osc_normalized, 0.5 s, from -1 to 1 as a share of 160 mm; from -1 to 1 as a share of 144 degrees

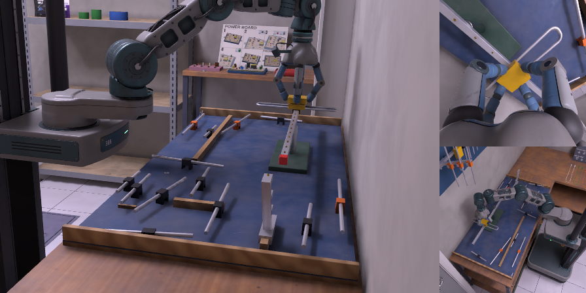R 629 329 164, 0 0 -100, -1 100 0, 40, tips 0 -28 157, 35 0 157, 0 31 157, -34 0 157. Base. Camera 714 -1145 445, -20 93 -29, 97 22 3

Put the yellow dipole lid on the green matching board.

[0.003, -0.003, -0.073, 0.000, 0.000, 0.000, 0.68, 0.000, 0.000, 0.000, 0.000, 0.006, 0.000, 0.000, 0.000, 0.000, 0.000, 0.006, 0.000, 0.000, 0.000, 0.000]
